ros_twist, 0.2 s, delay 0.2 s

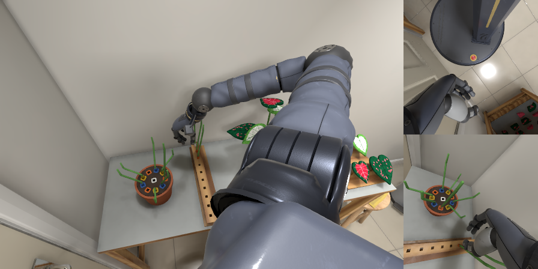R 403 -425 1061, -18 -10 -98, 95 25 -20, 21, tips 15 29 125, 21 65 125, 4 64 125, -9 33 67, -20 34 63. L -96 308 594, -61 52 -59, -40 44 80, 21, tips 15 -29 124, 21 -64 125, 4 -65 125, -12 -65 122, -28 -67 109. Base. Head -56 49. Camera 94 -65 1636, 37 -55 -75, -83 -56 0

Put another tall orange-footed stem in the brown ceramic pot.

right_twist: {linear: {x: 0.008, y: -0.173, z: 0.091}, angular: {x: -0.90, y: 0.09, z: 0.18}}
right_gripper: {position: 0.020}
right_thumb: {thumb_x: 0.000, thumb_y: 0.000, thumb_z: 0.000}
right_index: {index_x: 0.000, index_y: 0.000, index_z: 0.000}
right_middle: {middle_x: 0.000, middle_y: 0.000, middle_z: 0.000}
right_ring: {ring_x: 0.000, ring_y: 0.000, ring_z: 0.000}
right_little: {little_x: 0.000, little_y: 0.000, little_z: 0.000}
left_twist: {linear: {x: 0.000, y: 0.000, z: 0.000}, angular: {x: 0.00, y: 0.00, z: 0.00}}
left_gripper: {position: 0.021}
left_thumb: {thumb_x: 0.000, thumb_y: 0.000, thumb_z: 0.000}
left_index: {index_x: 0.000, index_y: 0.000, index_z: 0.000}
left_middle: {middle_x: 0.000, middle_y: 0.000, middle_z: 0.000}
left_ring: {ring_x: 0.000, ring_y: 0.000, ring_z: 0.000}
left_little: {little_x: 0.000, little_y: 0.000, little_z: 0.000}
cmd_vel: {linear: {x: 0.000, y: 0.000}, angular: {z: 0.00}}
head: {pan: 0.00, tilt: 0.00}
